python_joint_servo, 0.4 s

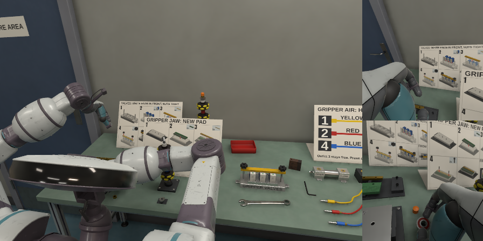R joints 130 4 -98 108 -129 95 -37, 667 250 18, 20 32 -92, 86 -51 1, 12, tips 25 34 133, 26 79 135, 9 54 85. L joints 135 61 -70 110 70 -90 85, 771 293 302, 20 -31 -93, -84 -54 0, 17, tips 24 -32 133, 26 -84 136, 9 -55 93. Torso joints 296. Base. Camera -213 -333 798, 88 24 -41, 23 -97 -6
right.servo_j([2.262, 0.078, -1.717, 1.882, -2.256, 1.654, -0.651])
right.gripper.move(0.012)
right.move_thumb(0.025, 0.034, 0.133)
right.move_index(0.026, 0.079, 0.135)
right.move_middle(0.009, 0.054, 0.085)
left.servo_j([2.355, 1.064, -1.223, 1.922, 1.214, -1.572, 1.491])
left.gripper.move(0.017)
left.move_thumb(0.024, -0.032, 0.133)
left.move_index(0.026, -0.084, 0.136)
left.move_middle(0.009, -0.055, 0.093)
torso.move(0.296)
base.move(0.000, 0.000, 0.000)

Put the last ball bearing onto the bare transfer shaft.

right.servo_j([2.364, 0.166, -1.611, 1.931, -2.148, 1.634, -0.802])
right.gripper.move(0.000)
right.move_thumb(0.025, 0.037, 0.132)
right.move_index(0.027, 0.075, 0.134)
right.move_middle(0.009, 0.055, 0.080)
left.gripper.move(0.018)
left.move_thumb(0.024, -0.031, 0.133)
left.move_middle(0.009, -0.054, 0.092)
